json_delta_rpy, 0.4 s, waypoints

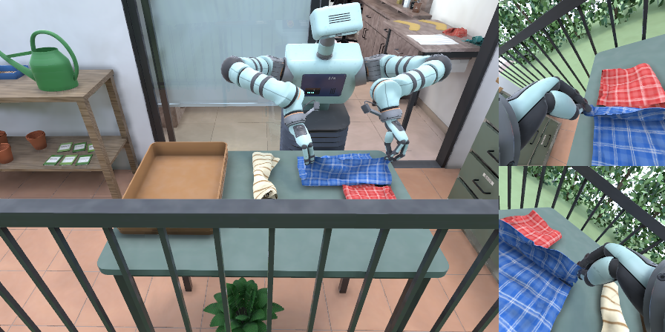R 729 -122 908, 7 24 -97, 99 7 9, 0, tips 12 46 99, 19 43 104, 3 43 103. L 713 120 907, 19 -23 -95, -78 -63 0, 0, tips 11 -47 99, 17 -35 101, 3 -44 104. Base. Camera 1523 -262 1468, -81 -4 -59, -4 100 -2

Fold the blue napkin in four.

{"right": {"position": {"x": -24.5, "y": -1.0, "z": -14.0}, "rotation": {"roll": 1.2, "pitch": -2.3, "yaw": 2.0}, "thumb": {"thumb_x": 4.9, "thumb_y": 16.3, "thumb_z": -10.5}, "index": {"index_x": -2.9, "index_y": -16.8, "index_z": -9.3}, "middle": {"middle_x": 0.6, "middle_y": -6.2, "middle_z": -3.1}}, "left": {"position": {"x": -29.9, "y": -0.3, "z": -14.5}, "rotation": {"roll": 0.0, "pitch": 0.1, "yaw": 1.3}, "thumb": {"thumb_x": 5.4, "thumb_y": -15.0, "thumb_z": -9.5}, "index": {"index_x": -0.6, "index_y": 8.3, "index_z": -5.8}, "middle": {"middle_x": 1.1, "middle_y": 7.5, "middle_z": -4.6}}, "base": {"forward": -0.1, "left": 0.0, "turn_left": 0.0}}
